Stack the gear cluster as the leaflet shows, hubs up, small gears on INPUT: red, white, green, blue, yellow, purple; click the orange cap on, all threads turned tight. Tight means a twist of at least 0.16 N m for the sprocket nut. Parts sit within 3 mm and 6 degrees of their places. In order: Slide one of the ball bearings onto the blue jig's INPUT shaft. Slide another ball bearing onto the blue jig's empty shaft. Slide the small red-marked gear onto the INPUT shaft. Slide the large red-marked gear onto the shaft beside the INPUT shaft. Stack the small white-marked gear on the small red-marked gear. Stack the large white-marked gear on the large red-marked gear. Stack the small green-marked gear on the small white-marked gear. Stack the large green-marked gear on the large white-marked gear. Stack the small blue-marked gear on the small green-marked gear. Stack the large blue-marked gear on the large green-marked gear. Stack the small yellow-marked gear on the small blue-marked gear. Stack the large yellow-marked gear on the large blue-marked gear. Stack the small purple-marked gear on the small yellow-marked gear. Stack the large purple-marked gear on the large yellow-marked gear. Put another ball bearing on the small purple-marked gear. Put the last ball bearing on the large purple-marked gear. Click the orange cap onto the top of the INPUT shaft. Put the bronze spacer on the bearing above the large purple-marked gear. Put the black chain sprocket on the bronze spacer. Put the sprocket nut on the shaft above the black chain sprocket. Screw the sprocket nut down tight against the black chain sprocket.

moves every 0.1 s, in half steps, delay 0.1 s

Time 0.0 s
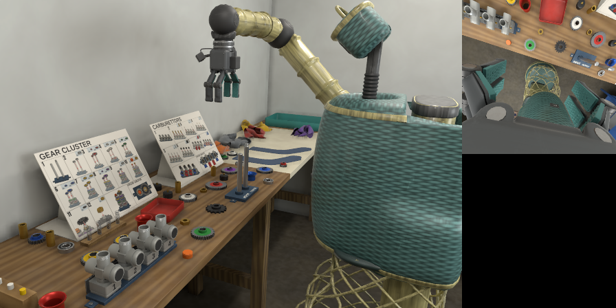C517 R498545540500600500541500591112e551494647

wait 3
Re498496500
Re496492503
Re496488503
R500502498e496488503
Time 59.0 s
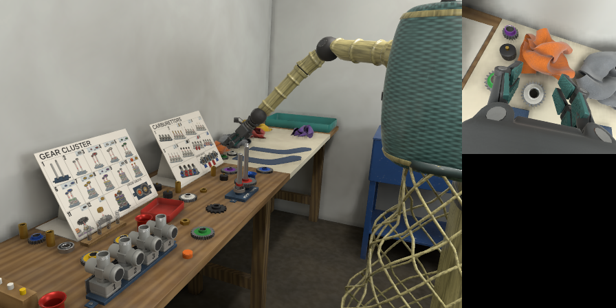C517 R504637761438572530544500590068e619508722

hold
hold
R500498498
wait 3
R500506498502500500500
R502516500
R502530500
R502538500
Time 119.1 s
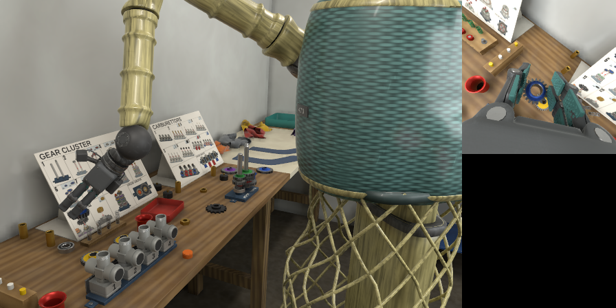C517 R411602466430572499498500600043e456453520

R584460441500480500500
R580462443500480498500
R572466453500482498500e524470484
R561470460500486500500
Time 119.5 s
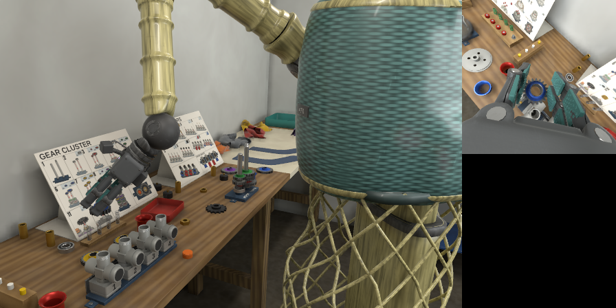C517 R428594455432572489484499599043e463445514

R548476467500488500500
R536482472500490500500
R524486482
R515492490500496500500
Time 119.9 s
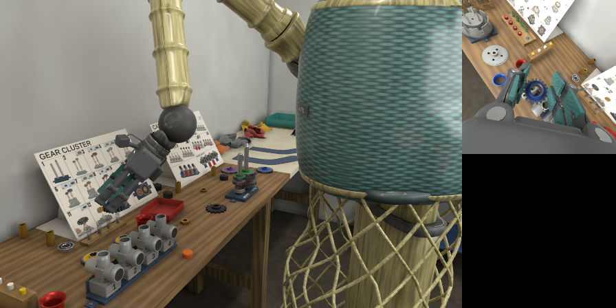C517 R436590449432572485477499597043e466441511

R507496495
hold
hold
B500500499
B499500495
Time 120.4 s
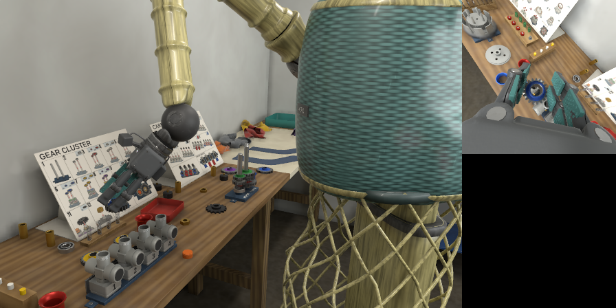C517 R437589448432572484476499597043e467441511

B497500487
B494500477
R503498504 B492500468
B491500460
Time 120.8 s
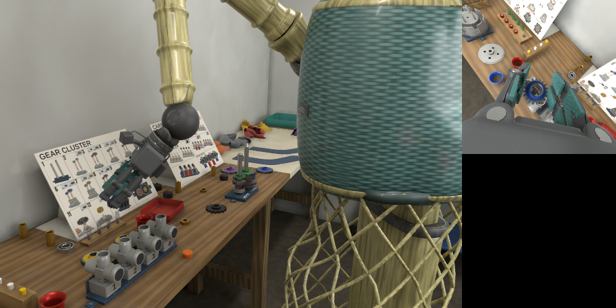C517 R436589459432572488482499598043e470441520

R501498504 B489501451
B486501444
B485501438
B484501432
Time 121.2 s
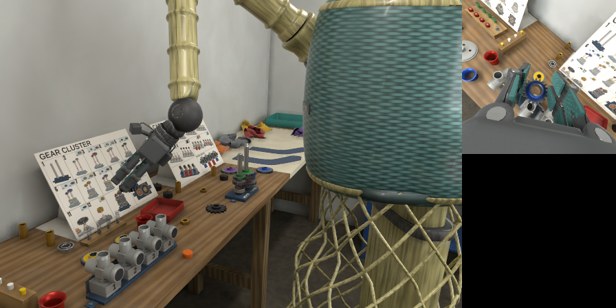C517 R437589488431572499498499600043e480441542

B482501427
R500500500 B481501423
B481501420
B481502419
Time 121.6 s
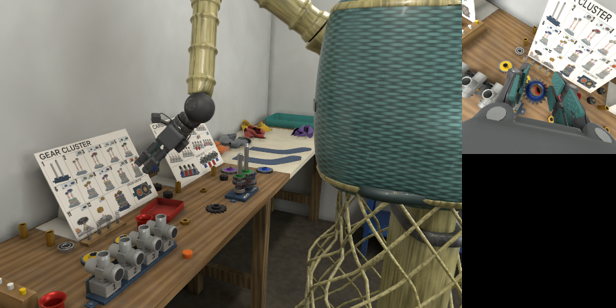C517 R446589527432572515521499598043e500441570

R502498500500502500500 B480502419
B480502420
B481502422
B482502425
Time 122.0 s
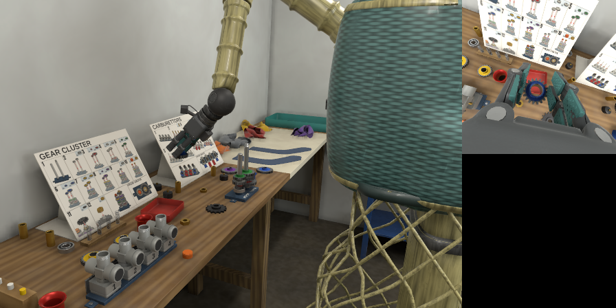C517 R466589565438572532545500589043e529441593

B483501429
B484501434
B485501439
B487501445
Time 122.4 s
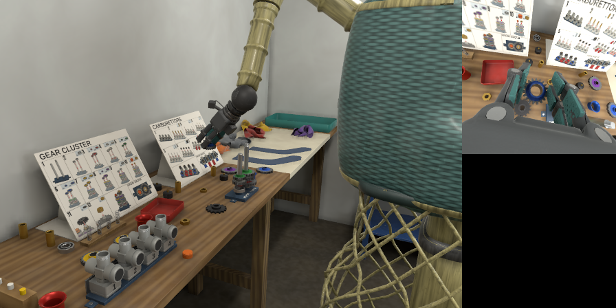C517 R488589592446572544562500578043e556441607

B489501453
R498500498 B491501461
B493501470
R497500496 B495501479
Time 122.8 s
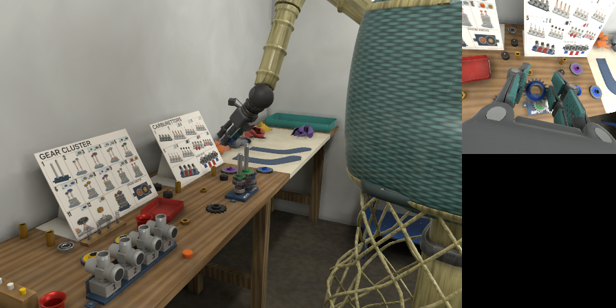C517 R504589606452572550571500570043e573441612

R497500496 B497501488
R497500496500498500500
hold
R498500500500500500500
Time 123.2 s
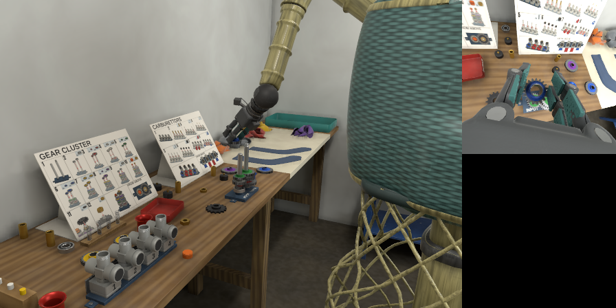C517 R506589607452572550572500569043e576441613

hold
hold
R507498505 B500500500
R512498512
